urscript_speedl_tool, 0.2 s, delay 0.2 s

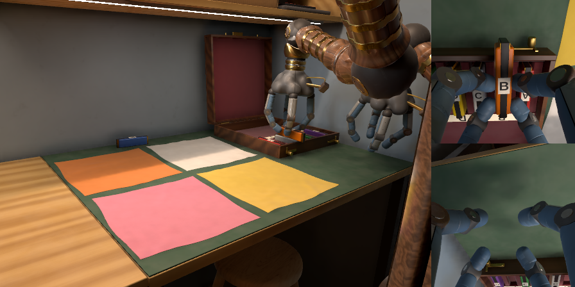R 454 251 950, -7 96 28, -95 -15 29, 60, tips 0 -40 179, 40 0 179, 0 40 179, -39 0 179. L 228 249 1039, -4 100 -1, -11 -1 -99, 29, tips 0 25 177, 24 -1 176, 1 -24 176, -23 1 176. Base. Camera 324, 1 28 96, 100 -3 0

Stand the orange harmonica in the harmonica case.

speedl(in_tool([0.000, 0.000, 0.000, 0.00, 0.00, 0.00]), a=5) # right
rq_move(177) # right
set_thumb([0.000, 0.000, 0.000]) # right
set_index([0.000, 0.000, 0.000]) # right
set_middle([0.000, 0.000, 0.000]) # right
set_ring([0.000, 0.000, 0.000]) # right
speedl(in_tool([-0.019, -0.018, 0.004, 0.00, 0.05, -0.04]), a=5) # left
rq_move(237) # left
set_thumb([0.000, 0.000, 0.000]) # left
set_index([0.000, 0.000, 0.000]) # left
set_middle([0.000, 0.000, 0.000]) # left
set_ring([0.000, 0.000, 0.000]) # left
set_base([0.000, 0.000, 0.00])
